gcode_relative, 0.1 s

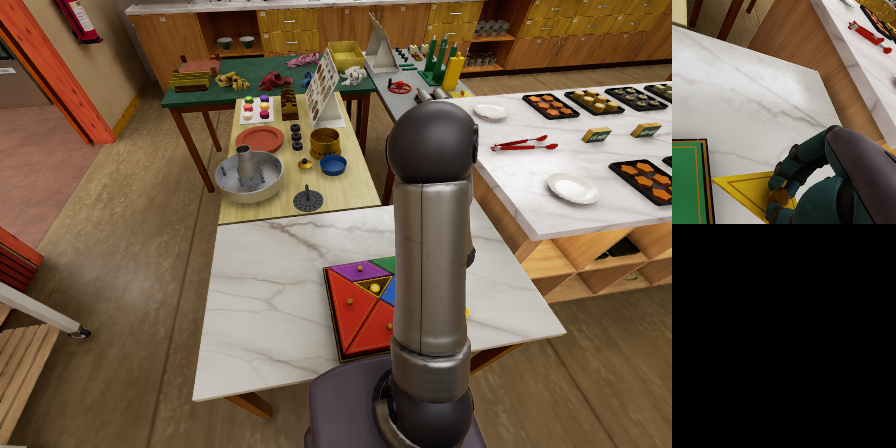R 408 -225 120, 0 0 -100, 78 -62 0, 10, tips 15 36 124, 24 60 125, 6 61 125, -10 42 58, -21 41 52. Base. Camera 18 141 825, 64 -10 -76, -16 -99 0

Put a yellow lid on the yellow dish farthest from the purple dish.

G91 G1 X-5.1 Y3.1 Z-0.2 A0.1 B0.2 C5.8 S0.0
M100 (middle) 0.1 -1.2 -0.2
M100 (little) -0.6 0.7 -1.1
